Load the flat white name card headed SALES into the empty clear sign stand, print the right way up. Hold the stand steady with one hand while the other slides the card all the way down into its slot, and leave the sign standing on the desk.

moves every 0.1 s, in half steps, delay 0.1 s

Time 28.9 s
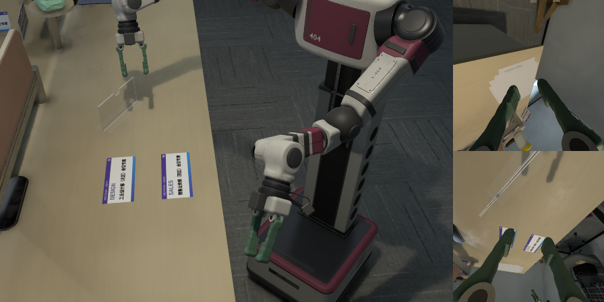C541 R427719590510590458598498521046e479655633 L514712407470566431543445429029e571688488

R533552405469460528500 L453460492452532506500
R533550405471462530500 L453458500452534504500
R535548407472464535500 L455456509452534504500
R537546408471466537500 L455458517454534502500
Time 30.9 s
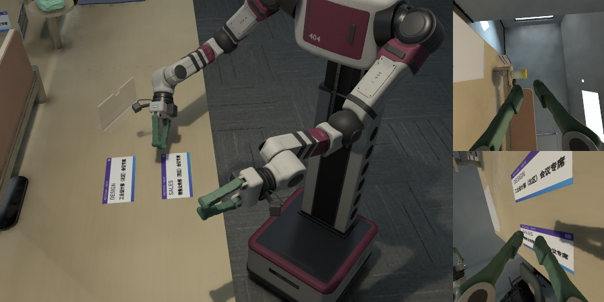C541 R450747533495558418532579553020e499701618 L486687419414497448511401487020e574695493

R533516444490490537500 L475466556468536497500
R527514451491492533500 L475462568462542498500
R516508473494496517500 L475460576460546497500
R506502493499500506500 L478460579460546497500
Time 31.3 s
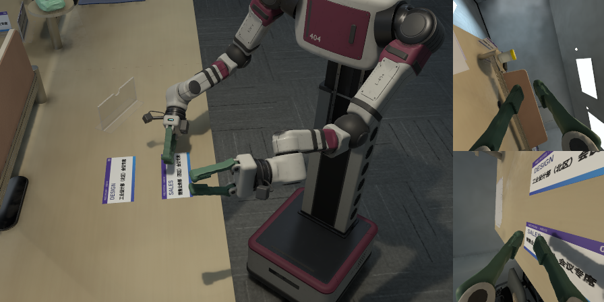C541 R456750522487549413508587548020e510710609 L481680432404489475509401509020e577695490

L483462584462544498500
L487462585462544498500
L489462586460544497500
L491464586460544497500
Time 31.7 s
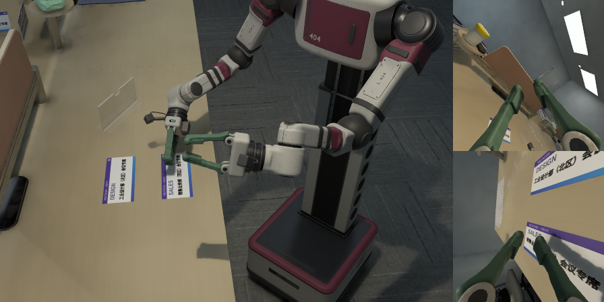C541 R457750522486548413507588548020e511711608 L477671450401488510514407534020e577692486

L495466589460544495500
L499474567470532495500
L501488531
hold
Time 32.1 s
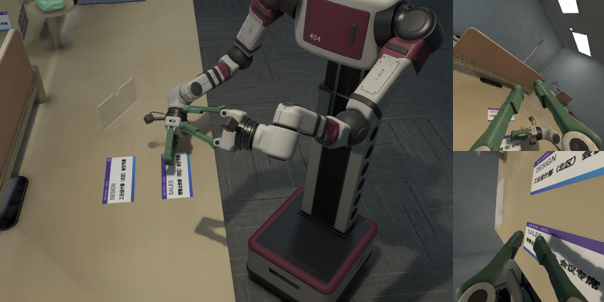C541 R457750522486548413507588548020e511711608 L476665466407496537524417551020e574687483

hold
hold
hold
R500516502
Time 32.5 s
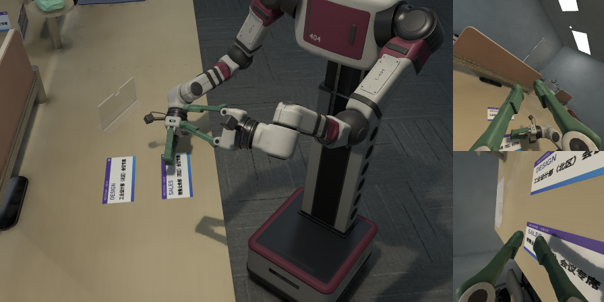C541 R457750522486548414507588548020e511710608 L477665466407497538524417551020e573686483

R498532500
R498536498500500498500
R498534500
R500522502
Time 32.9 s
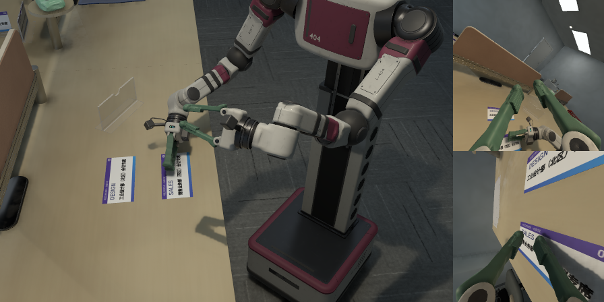C541 R456756521487549414508587548020e511711606 L476665466407497538523417551020e573686483

R505510507
R515508524
R527508543
R535508557
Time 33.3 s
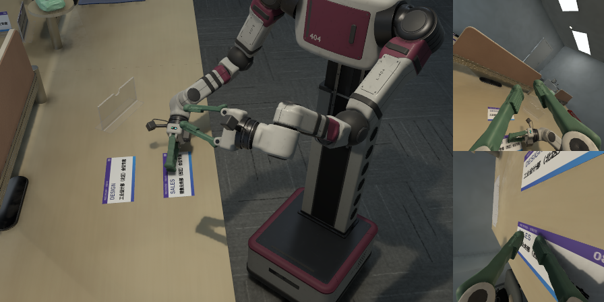C541 R458758524487548413507588547019e511711607 L477665466407497538524417551020e573686483

R536508561
R536508559
R536508557 L498500500
R536508559
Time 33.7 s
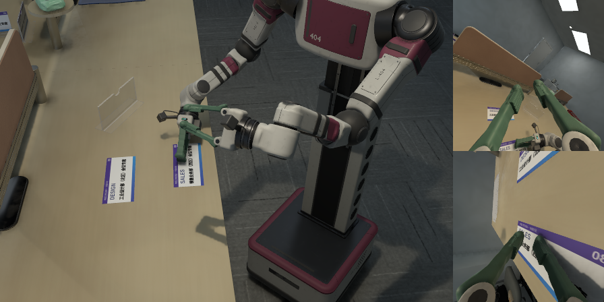C541 R465758535486548413507588547019e518709618 L477665466407497538524417551020e573686483

R536508559 L500500500
R536508559
R536508561
R538508560
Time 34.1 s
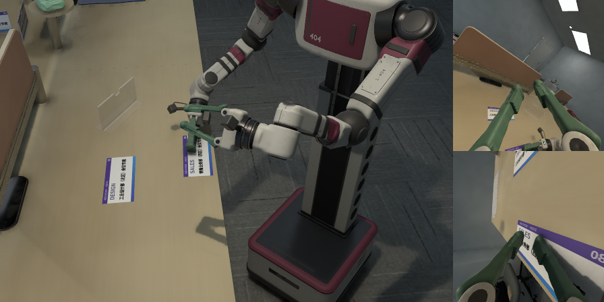C541 R473758547486548413507588547019e523705629 L477665466407497538524417551020e574686483

R536508559
R535508557
R532508552
R519508533 L498500502
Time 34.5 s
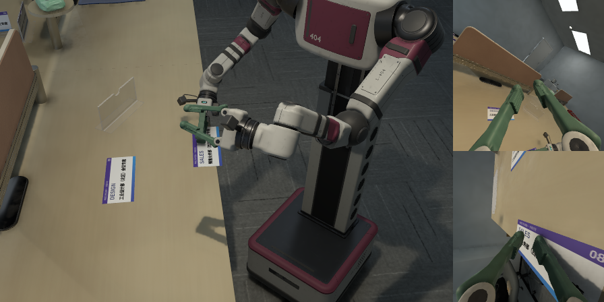C541 R480758558486548413507588547018e527699639 L477665466407497538524417551020e574686483

R509506516
hold
hold
R494490507500510502500 L503480476513490513500
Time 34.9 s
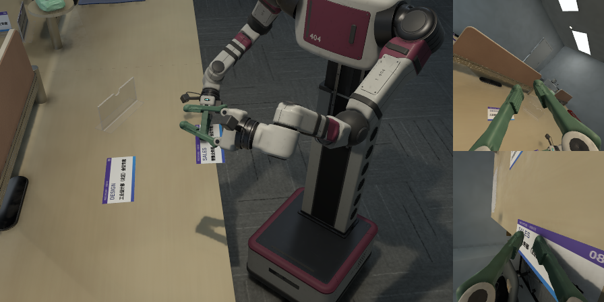C541 R481758560486548413507588547019e528697642 L477665466407497538524417551020e573686483

R485474511495520505500 L507462450527478526500
R474468515490536510500 L514452437534470532500
R465476521487548513500 L519450432535468534500
R461480528484554515500 L523450431535468534500
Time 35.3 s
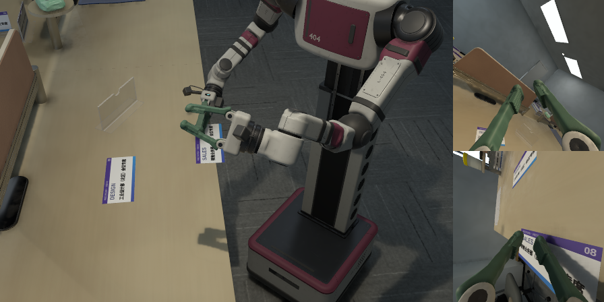C541 R477753563467543416512590541020e534696644 L478657455405473519532414539020e576689483

R461484537484556517500 L526452430535468534500
R466490544484558517500 L530452431535466534500
R471494549486556515500e570526450 L531456433533466534500
R480496543491542514500e569528439 L528468449525474526500
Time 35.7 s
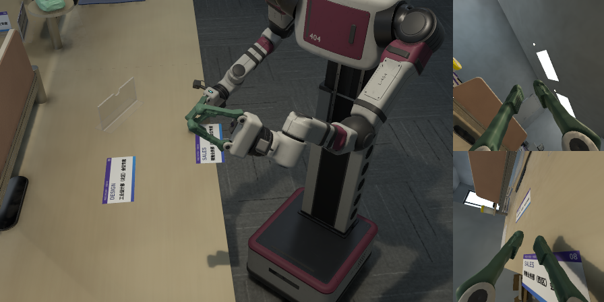C541 R469750572431528434515596525020e547699639 L484646440415449486547415526020e578692484

R495494521494524511500e550524450 L522478466517482518500
R504496511494514509500e530514468 L518482473515484516500
R501498515494514509500 L516482475513484515500
R500498520494514509500 L517480477513484515500
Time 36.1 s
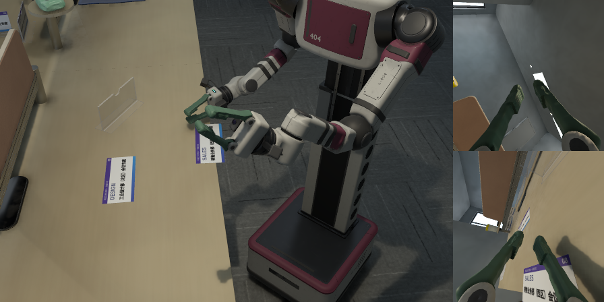C541 R468749577418519445511598518020e558703630 L489641432426441467555419521020e578692486

R507496522494512511500 L525478469517482518500
R517496518491508512500 L533474462520478523500e480494518
R528494514489502514500 L540470458523474528500
R547494510486492517500 L548468457526468532500
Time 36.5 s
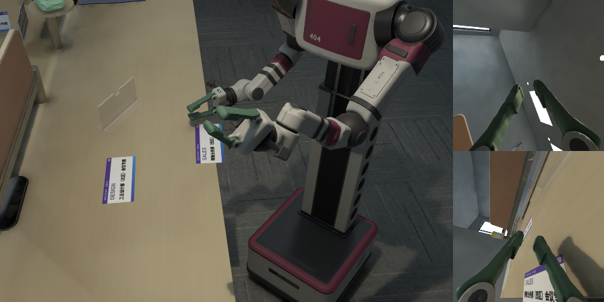C541 R470748581413508451503599511020e561704626 L495636424442436449564426520020e575692488

R571496505482478517500 L557470455529464535500
R593500494479462510500 L566468459527464537500
R608512485481452504500 L573470467522462538500
R607536479488452497500 L578472478512458539500
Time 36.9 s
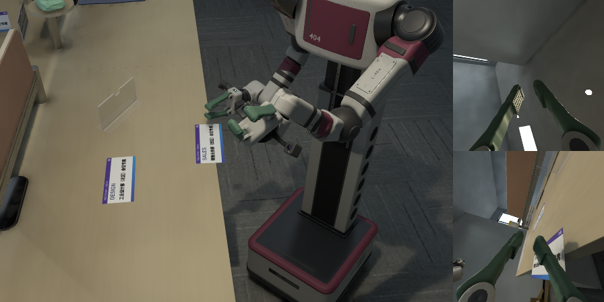C541 R487748581425494434494600497020e565703624 L509629415475438426576440525020e571688488

R589554479497458493500 L579474493498458538500
R547566480510472492500 L574476510481462529500
R514562485515486495500 L562480526467468519500
R500536492 L547484539455476509500
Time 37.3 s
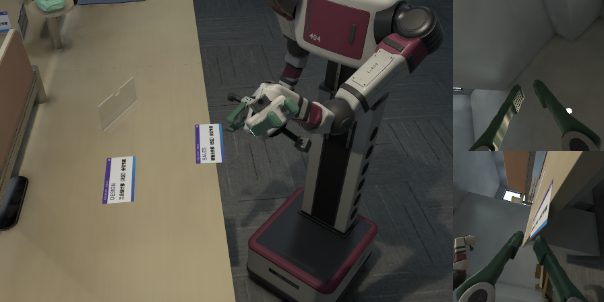C541 R502760577443497418500600497020e561706621 L525624415512431428578462550020e565683489

L529488543457484499500
R500500500 L514494528474492496500
hold
hold
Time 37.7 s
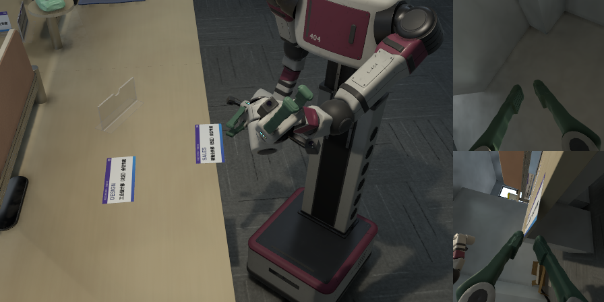C541 R502763576444500417500600499020e558708620 L531622421518417448573476564020e565684490

L498498500
R494500501
R476500499
R460500497
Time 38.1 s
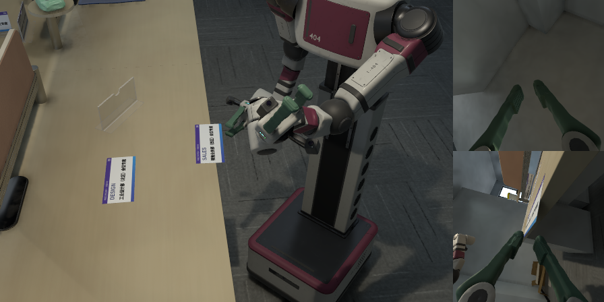C541 R501763576444500417500600500020e558708620 L530622421519417448572476565020e565683490

R456500496
R462500498
R478500499
hold
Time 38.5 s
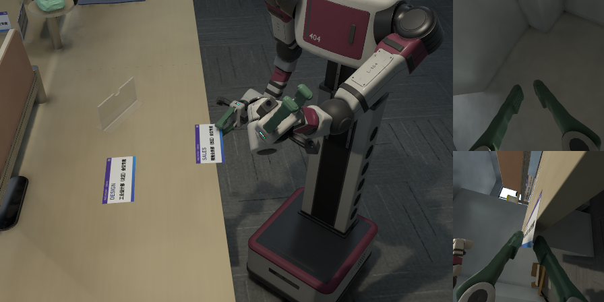C541 R493763575444500417500600499020e553709620 L530622421519417448572476565020e565683490

hold
R502500500500500500480
hold
hold
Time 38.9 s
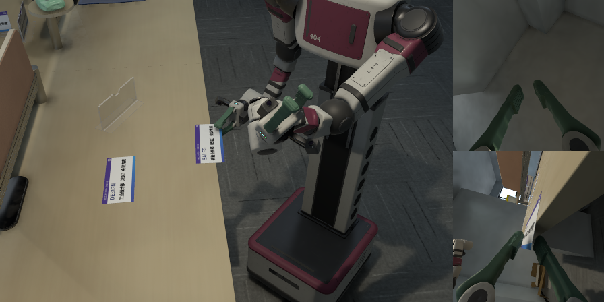C541 R492763576444500417500600500020e552710620 L530622421519417448572476565020e565683490

hold
hold
hold
hold
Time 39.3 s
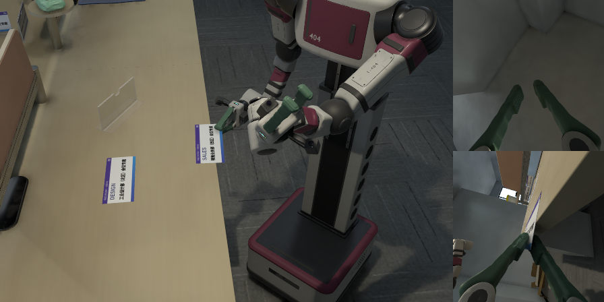C541 R492763575444500417500600499000e552710620 L530622421519417448572476565020e565683490

hold
R500500500
hold
R500496500
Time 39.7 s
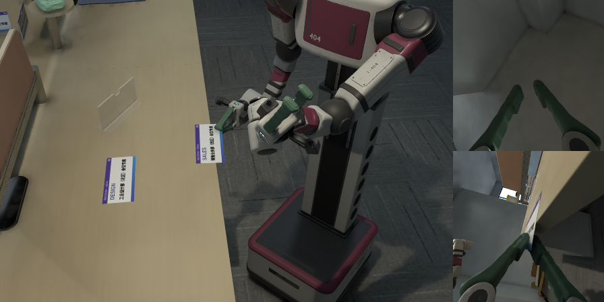C541 R492763575444500417500600500000e552710620 L530622421519417448572476565020e565683490

R500482500
R500468500
R502466500
R502470500500500500500
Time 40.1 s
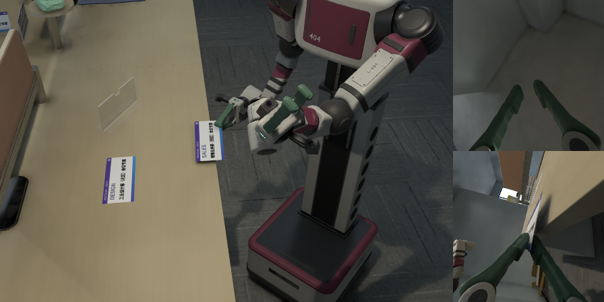C541 R492758575444500417500600500000e555708623 L530622421519417448572476565020e565683490

R500484500
hold
R500500500
hold
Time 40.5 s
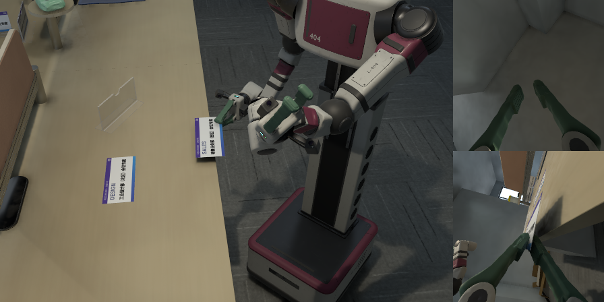C541 R492755575444500417500600500000e558706625 L530622421519417448572476565020e565683490

R499492496499498504500 L499500504495500497500
R489472483499488516500 L490502518482502490500
R481448467496478526500 L479506530469504481500
R475432458495472534500 L468510544461506473500
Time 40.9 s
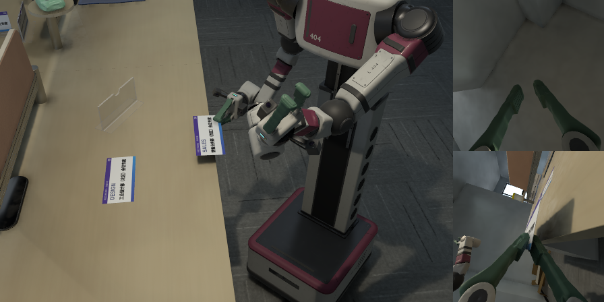C541 R491751573450495414492600499000e556706626 L529622424513411456572478566020e566684490

R472422451491468541500 L462514553457508470500
R474418451491468543500 L458518560455508470500
R476416452492468543500 L457520564456510468500
R476416452492470543500 L457522566456514468500
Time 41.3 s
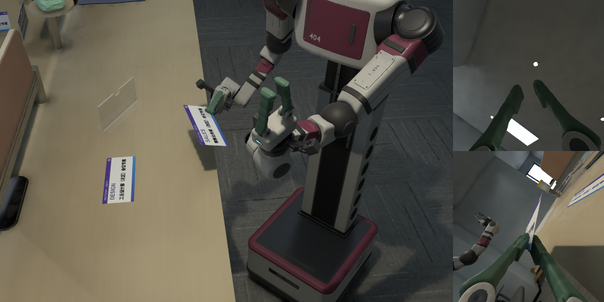C541 R485734562476479405464593488000e544707628 L520625436490401486571483568020e567685488

R476414450491472543500 L456526568456514468500
R476410450492472545500 L456528570456516468500
R478410452492474545500 L457532573456516468500
R478410452492476543500 L457532573456516468500
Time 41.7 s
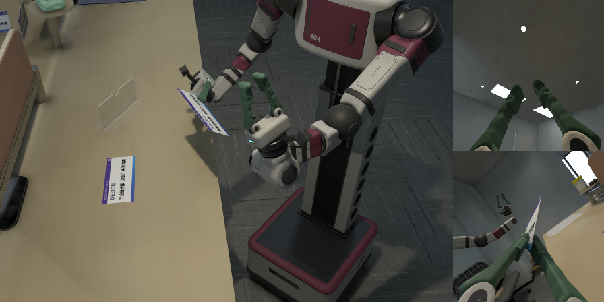C541 R480714551506471405440575473000e528706629 L510631451467408519575486565020e569685486

R480410453492478543500 L460534571456518468500
R480410453494482546500 L462536571456518468500
R480410453494486546500 L462538569455518470500
R481410455497488542500 L464538570457518470500
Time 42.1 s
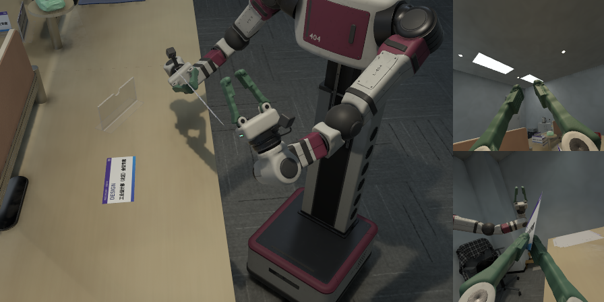C541 R475695541531473409423549459000e509702625 L501640467451429551580487559020e569682483

R484418460497490540500 L466540568458518468500
R487432468497494532500 L466540568456518468500
R491450477497498522500 L469542565456518468500
R496474489497500512500 L472542563456516468500
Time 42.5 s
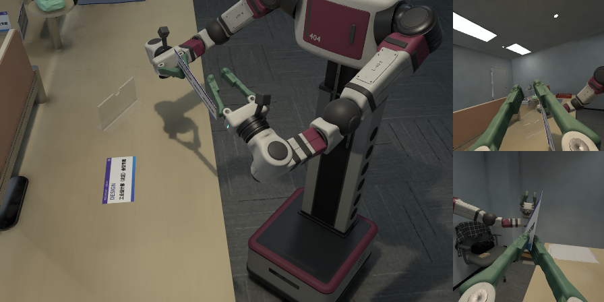C541 R471677532544482412416525453000e491693620 L493650483447466578585484551020e566674480

L472542563456516468500
L474542562456516468500
L477540556458514468500
L479536547463510473500
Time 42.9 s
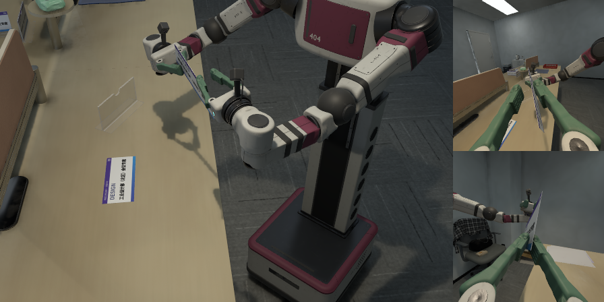C541 R471676532544482412415523453000e491693620 L487659495452501588586480547020e563669480

L486528534472506479500
L495514515486504491500
hold
L500498498
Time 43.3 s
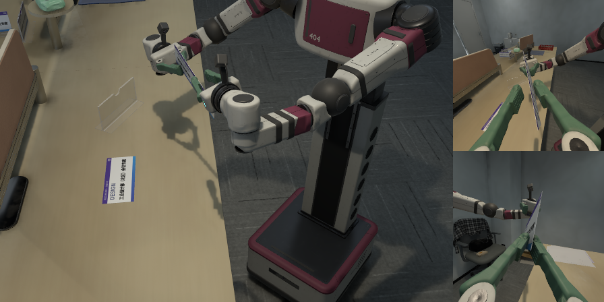C541 R471676532544482412415523453000e491693620 L485664501457521588585477547020e559663482

hold
hold
L492504519
L482508537
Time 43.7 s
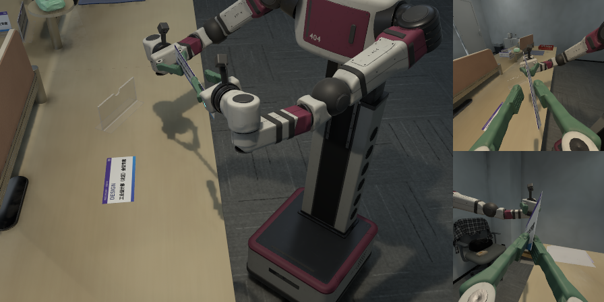C541 R471676531544482412415523453000e491693620 L485663501457521588585477547020e559663481

L478510542
L482508537
L484508533
L486506528
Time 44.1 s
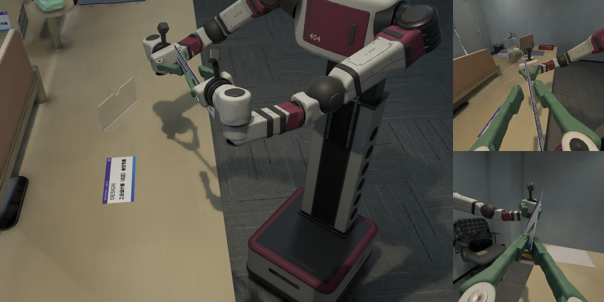C541 R471676532544482412415523453000e491693620 L480666510457521588585477547020e557665486

L493504515
L499500504
hold
L500500500500500500480
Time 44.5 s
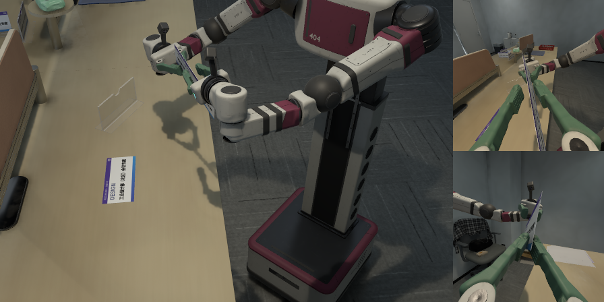C541 R471676532544482412415523453000e491693620 L479666513457521588585477547020e556665488

hold
hold
hold
hold
hold
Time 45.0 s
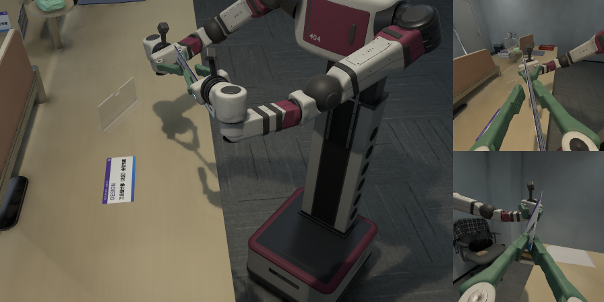C541 R471676532544482412415523453000e491693620 L479666513457521588585477547012e556665488

hold
hold
hold
hold
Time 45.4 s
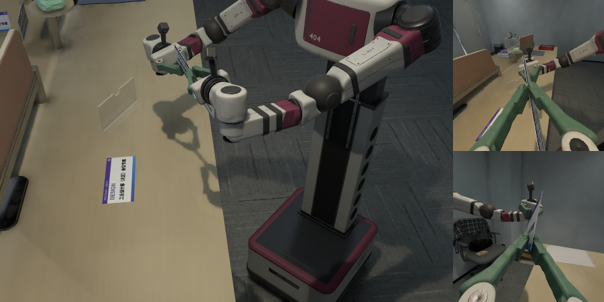C541 R471676532544482412415523453000e491693620 L479666513457521588585477547000e556665488

hold
hold
R500504500 L502502500
R500512500e500510500 L502512500e500512500
R500524500e500524502 L500524500e500524500
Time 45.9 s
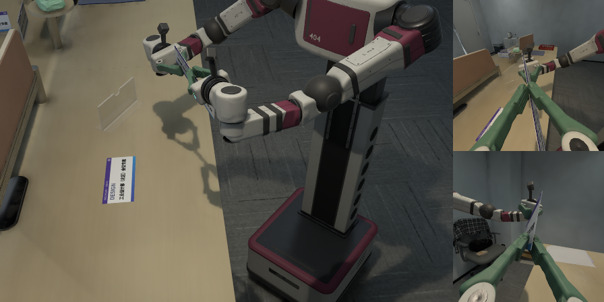C541 R471677532544482412415523453000e491694620 L479667513457521588585477547000e556666488

R500536500e500536502 L500536500e500534500
R500546500e502542498 L500546500e500540500
R500548500e502542498 L500548500e500540500
R500542500e500540500 L500542498e500538500
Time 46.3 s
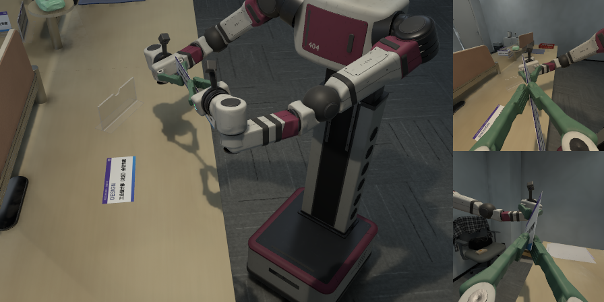C541 R471686532544482412415523453000e491701620 L479676513457521588585477547000e556673488

R502538500e498538502 L500538498e500538500
R502538500e500538502 L500538500e500538500
R500538500e500538502 L500538500e500538500
R500540500e500538500 L502540500e500540500
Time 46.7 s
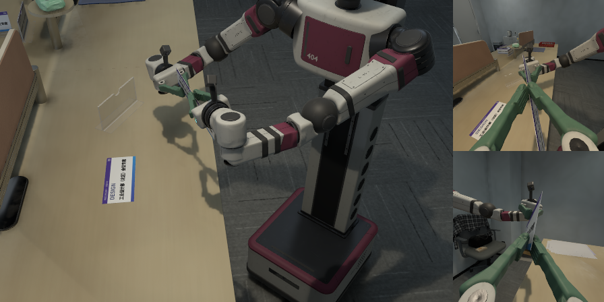C541 R471695532544482412415523453000e492709620 L479685513457521588585477547000e556681488

R500536500e498536502 L502536500e500538500
R500536500e498536502 L500536500e500536500
R500536500e498538502 L500536500e498536500
R500540500e500540502 L500538500e500540500
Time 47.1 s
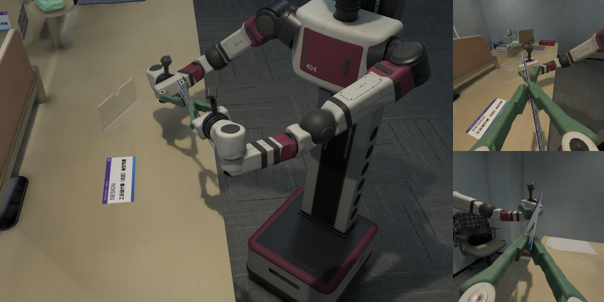C541 R471703532544482412415523453000e492718620 L479693513457520588585477547000e556690488

R500540500e500540502 L500540500e500540500
R500540500e500538502 L500540498e500540500
R500532500e497536503 L502532500e500538498
R500520500e495528505 L502520500e498530498
